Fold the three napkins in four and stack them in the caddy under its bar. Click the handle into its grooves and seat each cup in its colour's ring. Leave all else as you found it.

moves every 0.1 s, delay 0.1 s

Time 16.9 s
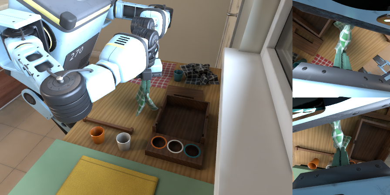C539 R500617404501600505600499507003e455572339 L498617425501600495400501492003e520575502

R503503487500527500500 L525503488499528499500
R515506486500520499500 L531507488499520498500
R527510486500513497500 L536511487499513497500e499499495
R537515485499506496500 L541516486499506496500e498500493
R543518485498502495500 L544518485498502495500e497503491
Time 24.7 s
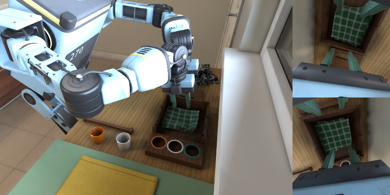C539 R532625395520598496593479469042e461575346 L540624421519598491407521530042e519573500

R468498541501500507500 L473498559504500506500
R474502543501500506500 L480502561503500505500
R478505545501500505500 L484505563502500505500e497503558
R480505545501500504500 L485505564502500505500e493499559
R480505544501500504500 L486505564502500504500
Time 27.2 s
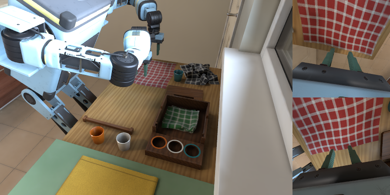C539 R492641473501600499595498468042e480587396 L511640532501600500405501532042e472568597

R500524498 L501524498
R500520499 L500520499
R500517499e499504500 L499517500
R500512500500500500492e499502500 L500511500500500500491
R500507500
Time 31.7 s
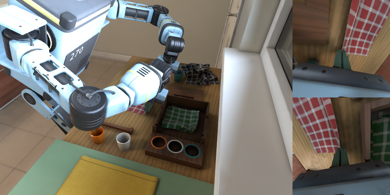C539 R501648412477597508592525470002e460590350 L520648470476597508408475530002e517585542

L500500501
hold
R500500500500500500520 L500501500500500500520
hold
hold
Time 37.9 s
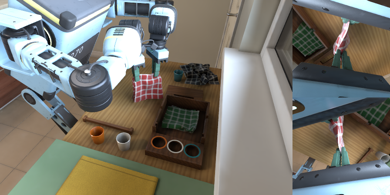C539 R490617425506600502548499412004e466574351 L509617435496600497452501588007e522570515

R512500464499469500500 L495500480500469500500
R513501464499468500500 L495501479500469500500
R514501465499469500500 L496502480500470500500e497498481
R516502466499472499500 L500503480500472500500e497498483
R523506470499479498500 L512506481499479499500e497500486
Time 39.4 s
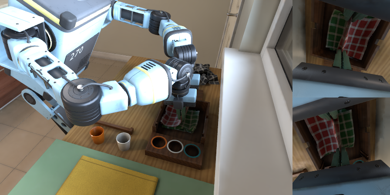C539 R536638387516599500594484470004e460582346 L543638409513599490406516530003e516578490

R523521492498500494500 L523523494499500495500
R514513496 L515514497499500496500
hold
R501500500 L502503502500501499490
hold
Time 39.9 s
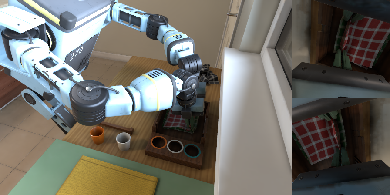C539 R544645385522597499593478470004e462586350 L551645406519597488407522530004e513581485

hold
hold
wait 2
R500500500499500500514 L501503501501500500515
R502500500499500499521 L502502500500500499522
R510497499498500494500 L508498496498500494500
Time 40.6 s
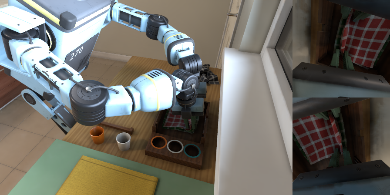C539 R544645385523597498593478470021e462586350 L551645406519597488407522530021e512581485

R515491497497500489510 L515491495496500489510
R507477498 L508478498
R496466502500500499500 L497466503500500499500
R491464507500498504500 L491463509502500504500
R491471511500495507500e507481503 L491470517503500507500e508481514
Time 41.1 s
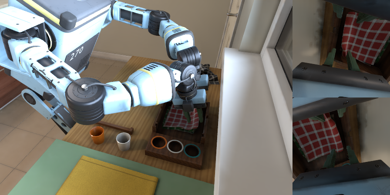C539 R547634385531595496590469471035e461583348 L553634406528595485410531529035e515577488

R495481516500490509500 L495481527503499508500
R498490519499486509500 L499489536504498508500
R500495521499484509500 L501495540504498508500
R501496521499484509503 L501496541504498508503
R501496521499484508500 L500497542504498508500
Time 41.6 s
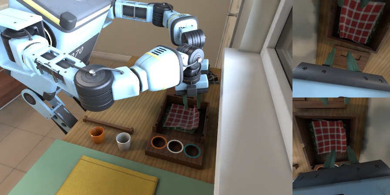C539 R544626394516599500598484493035e467576353 L552626423515599492405516528035e519572500

R500497521498484508500 L501497542504498508500e505496531
R500497521498484508500 L501497542504498508500e504494529
R500497520498485507500 L501496539504498507500
R501498512499490505500 L500498524
hold
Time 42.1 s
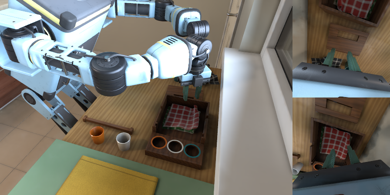C539 R544624405502600499597498522038e475573366 L552624445502600499403502525038e522570516

R500500499
hold
hold
hold
B500502502
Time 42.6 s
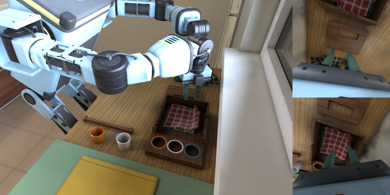C539 R544624405501600499597499523038e476573368 L552624445501600499403501525038e522570518

L500500500 B499507507
B498513515
B496520523
B495526530
B494531534
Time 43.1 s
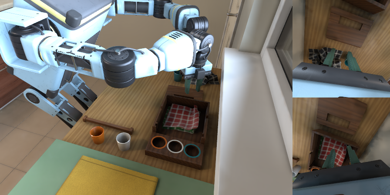C539 R548624419501600500596499528038e480573376 L554624460501600500402501520038e521570528

B494533536
B494533536
B495531535
B495528533
B495524528
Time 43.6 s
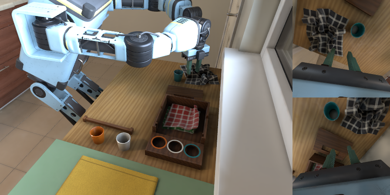C539 R555624457501600499591499541038e493573405 L555624498502600499400502507038e513570561

B496519521
B498512513
hold
hold
hold
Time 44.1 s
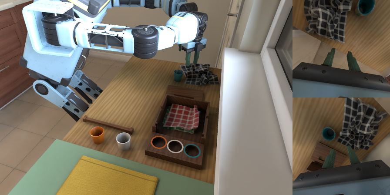C539 R557624473501600499589499546038e499573420 L554624514502600499400502501038e507570577

hold
hold
hold
hold
hold
R499519501500497500500 L500519494
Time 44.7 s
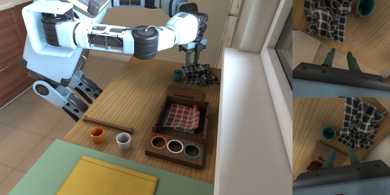C539 R557624472501600500589499546038e498573420 L554624513501600500400501501038e508570577

R499538501500494500500 L501538488
R500546501500494500500 L501546487
R500540500500496500500 L501540491500500500500
R499534501500498500500 L500534496
R499529500 L499529498e499512494
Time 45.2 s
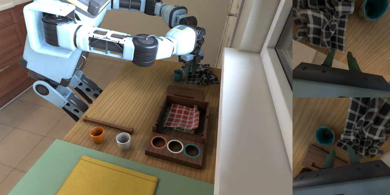C539 R556641473501600500585500553038e497582421 L555641509501600500400501501038e508579571

R500524500500499500500 L500524500
R501518500 L500518500
R500510500 L500510500
hold
R500507500 L499510500
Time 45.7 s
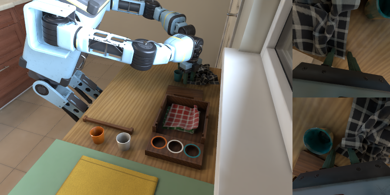C539 R556651473501600500584499554038e497587423 L555650508503600500400503501038e507583569

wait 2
L499509500
R500508500500500500490 L499508500499500501492
R500507500500500500490 L499507500499500500500
R500506500500501500490 L500506500499500500487
R501506500501501500493 L500506500500500501500
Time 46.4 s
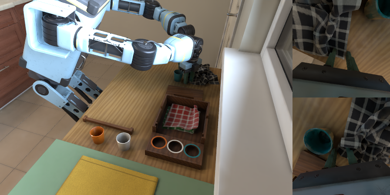C539 R556651473501600499584500554029e497587423 L555650508504600499400504501031e507583570

R500507500501500500490 L500507501500500501490
R500506499500500500492 L500506501500500501490
R500506499500500500491 L499506501500500502495
R501505499 L499505501
R500505499500500500495 L499505501500500501495
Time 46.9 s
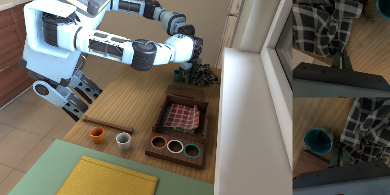C539 R556651473501600500584499554010e497587423 L555650508504600499400504501007e507583570

R500504499500500500495 L499504501
hold
L500504501
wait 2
R502485499e503488499 L502486500
R504467498499501501500 L504469500
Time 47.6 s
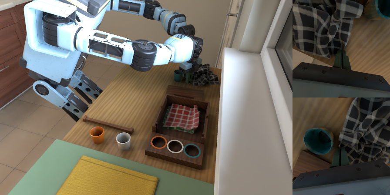C539 R556651473501600500584499554002e496587423 L555650508503600499400503501002e507583570

R505456498500502500500 L505458499
R502459499500503499500 L504461500500501500500
R502464497500507498500 L506466501500503499500
R501470495501512498500 L508471502500504498500e502482501
R500476493501516498500 L509475503500504497500e501483502
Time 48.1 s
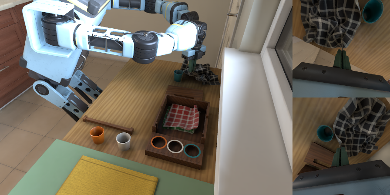C539 R558631472503600500587498549002e498577420 L557632508504600499400504503002e508575571

R499477494501517498500 L510477504499505497500
R499478494501518498500 L510478504499505497500
R499479493500518497500e499488490 L510479504500505497500
R499478493500518497500 L510478503500505497500
R499478493501518497500 L510478503500505497500
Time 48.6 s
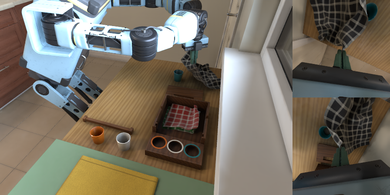C539 R558619468508600499598493519002e497571414 L562619510509600498401509512002e509567572

R499478493501518497500 L510478504500505497500
R499477493501518497500 L510478504500506497500
R499476493501516497500 L510476504500505496500
R499473493500515497500 L510472504499505496500e499483501
R498465492499512496500 L511465505499505495500
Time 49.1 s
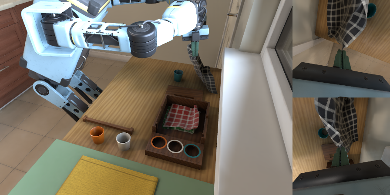C539 R557606465513599498598486486002e497566410 L568606512515599497403515521002e509562572

R497457492499508495500 L511457506499504494500
R497452491499506495500e496474495 L510453507499504495500
R497450491499504495500e496471496 L509450506498504495500
R496450492498503495500e494471498 L505450504499503495500
R495451493498502496500e492466499 L501451503499501495500
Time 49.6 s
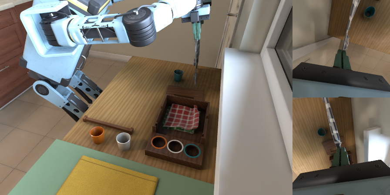C539 R556583460522597494593477471002e495554408 L573583515523597492407524529002e507550572

R493456495498500498500e491466501 L496456503500499497500
R492461498498499499500e489466502 L491460505500498498500
R489474504499496500500e492476502 L481474512501495499500
R486485510499494500500 L472485519500492500500
R483495515499492501500e497492500 L467494523500491501500
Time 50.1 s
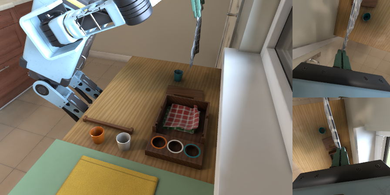C539 R552562460527596492592472472002e490537408 L570562515528596490409530529002e504540573

R482500518499491502500e496490501 L464500525501490501500
R482501518499490501500e497492501 L462501525501489502500
R481501518499490501500 L461501525500489502500
R481501519499490502500 L461500525500490502500e482493533
R482502520499490502500 L461501525501490502500e478488532
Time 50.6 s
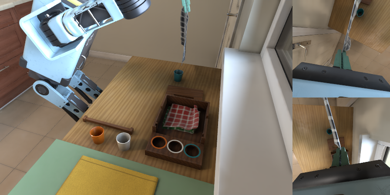C539 R542559470527596497596473489002e489533409 L549559528529596495405529511002e498540592

R482501519500490501500 L460501525501489502500e480493529
R483501517500491501500 L463502524500490502500e483500526
R489501510499494501500 L477501516500494502500e489500516
R497502503499498501500
hold
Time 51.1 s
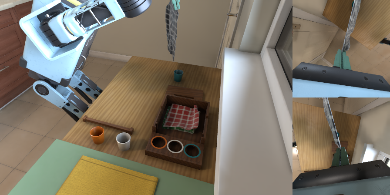C539 R533559480525597501597474504002e489533411 L531560538528596499404528497002e489537606

L500502502
R501501497
L499502503501499500500
hold
hold
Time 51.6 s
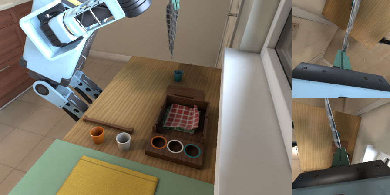C539 R533559480525597502597475505002e490533412 L530560539527596499404527496002e489537606

L501501502
hold
hold
hold
hold
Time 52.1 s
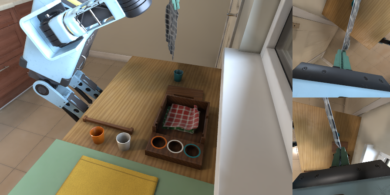C539 R533559480525597502597475505002e490533411 L530560539527596499404527496002e489537606

hold
hold
hold
hold
hold
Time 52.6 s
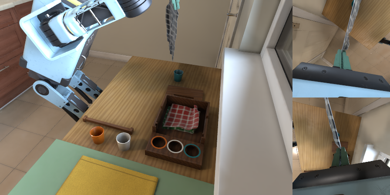C539 R533559480525597502597475505002e490533411 L530560539527596499404527496002e489537606

hold
hold
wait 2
B500498496
B499493486
B499485471
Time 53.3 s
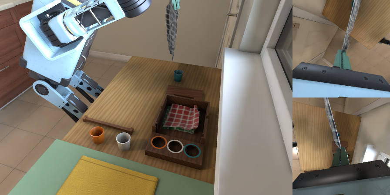C539 R533559479525597501597475504002e489533411 L531560538527596499404527496002e489537605

B498478456
B497472445
B496469439
B496468437
B496469439
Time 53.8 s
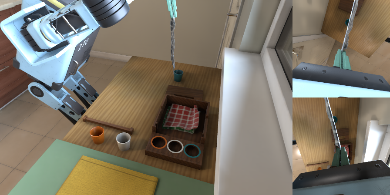C539 R525559446525597497596475488002e471533386 L533560504526596495404527512002e503537577

B497473446
B498478456
B499485470
B499493485
hold
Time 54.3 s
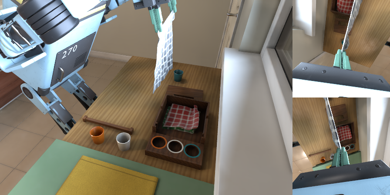C539 R510559410524597493592475470002e446533362 L528559466525596490408527530002e513537544

hold
hold
hold
hold
hold
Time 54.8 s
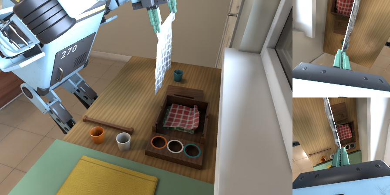C539 R510559410524597493592475470002e445533362 L528560466525596490409527530002e513537544

hold
R500500500500500500500 L500500500500500500500
hold
hold
hold
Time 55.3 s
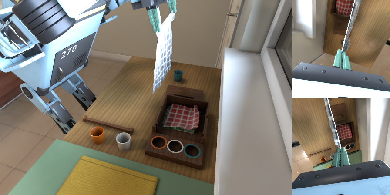C539 R510559410524597493592475470002e445533361 L528559466525596489409527530002e513537543

hold
hold
hold
hold
hold
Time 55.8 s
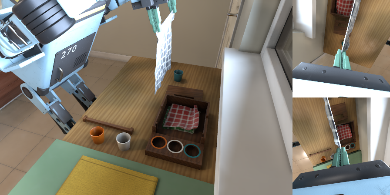C539 R510559410524597493592475470002e445533361 L528559466525596489409527530002e513537543

hold
hold
hold
hold
hold
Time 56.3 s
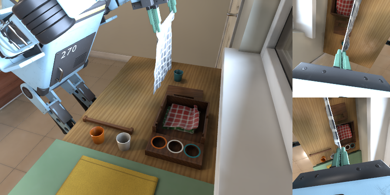C539 R510559410524597493592475470002e445533361 L528559466525596489409527530002e513537543

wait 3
R500523499500500504500 L500523502502499503500
R500544498501500507500 L500544503504499506500
R499553498502500507500 L500553503504500507500
R495551499502500507500e503524491 L496551504504500507500e504520507
R485547503502500508500 L485546507503499507500
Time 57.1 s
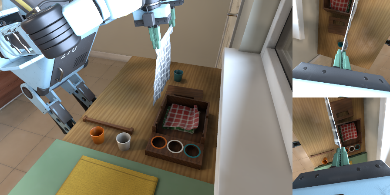C539 R509576410516599495594483469002e447541359 L528576466517598493407519531002e515544544

R475541506502500508500 L475541511503499508500
R465536510502500510500 L465536514504500510500
R457533512503500512500 L457532516505500511500
R452532514504500513500e496516490 L453531517505499512500e499511508
R451531515504500514500 L452531518505499514500
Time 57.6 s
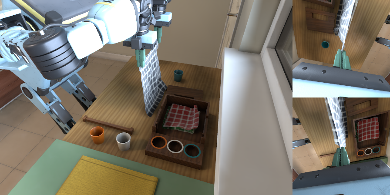C539 R493596416499600501595501469002e446552354 L511596472501600499405501532002e516552549

R451532515504500514500 L452531518505500514500
R452533515504500514500 L452532518506500514500
R455533514504500514500 L454532516506500514500
R457533513504500514500e498523497 L457533516505500514500e500519504
R458534513504500514500e497524496 L458534515505500513500e500520503
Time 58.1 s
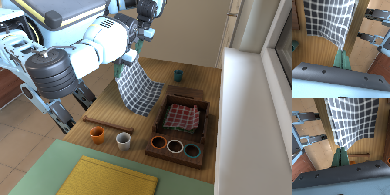C539 R468612424476597508592526469002e444563350 L486612480477597507408476531002e516561552

R464532511504499513500 L464532513504500512500e500520503
R490523502 L490523505
R518514493500500502500 L518513496
R533512488499500499500 L533512491501500499500
R536516486 L536516490500500498500
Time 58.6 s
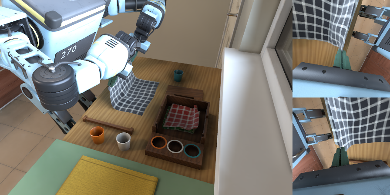C539 R463624425464592512588538471002e444573350 L482624482465593511412463529002e516569552

R534521486499499499500 L535520490500500498500
R533525487499499498500e506507508 L533524491500500498500
R532527488499500498500 L532527492
R531527488499500498500 L531528492501500498500
R528528488 L528528493501500498500
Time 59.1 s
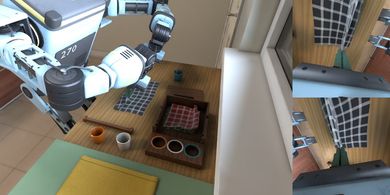C539 R481636419466593512589536471002e447576354 L500636475467594510411466530002e517573548

R526526489498499498500 L526526494500500498500e502507490
R524526490 L525525494
R522524491 L522523495500500498500
R513516493499500499500 L513516498
L505507501
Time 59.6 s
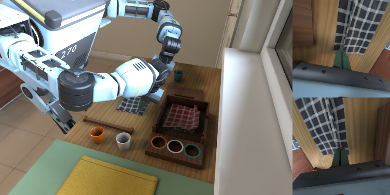C539 R494648415468594511589534471002e451583361 L513648471470595509410468530002e518578541

hold
hold
R500502498499500500520 L500501503501500500520
hold
hold
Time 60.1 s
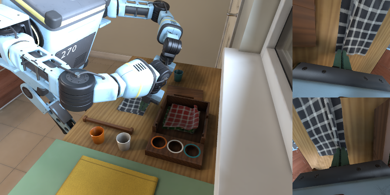C539 R495648415469594510590533470011e451583361 L514649471470595509410469530010e518579541

hold
R500498500500500499500 L500499499
R500485503498503495500 L504485496498503495500
R498472506496508490513e495479487 L507472493495508490513
R487473514495516489500 L505473489493515490500
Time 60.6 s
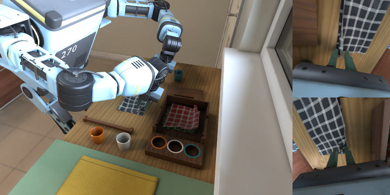C539 R495644415474596509590527466022e451582360 L515644470475597508410474534022e519578541

R476482522495522490522 L502482487493522492520
R469488527496526492500 L500488485493526493500e502492492
R466490529496529493511 L498491484493528494512e502493493
R466491529496530493500 L497492483493529494500e502495492
R468492528496530493504 L496493483493529494504e502496492
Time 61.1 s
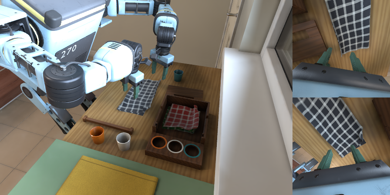C539 R480635428496600506569507428058e447574354 L515636463492600502432493573058e520572539

R478495527497530495500 L494495482495529496500e503496488
R490500526498531497500 L491499480497530497500
R503504525499531499500 L489503478498530498500
R511506524500531500500e515506526 L487506476499530499500
R514508521501530500500e512507523 L485509478500529500500
